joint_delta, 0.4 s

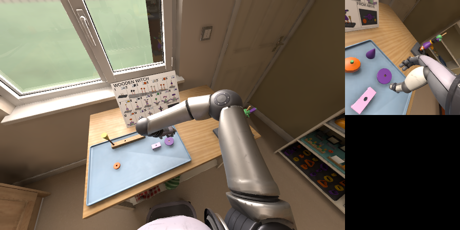R joints 108 10 58 101 -95 -92 160, 461 -21 113, 8 2 -100, 32 -95 0, 48, tips 13 9 105, 20 69 105, 6 69 105, -9 34 55. Torso joints 767. Base. Head -7 49. Camera 129 -11 658, 66 -8 -75, -13 -99 0

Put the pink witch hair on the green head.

R403362499347500505532499t500499500i500500500m500500500r500500500 T501 B500500500
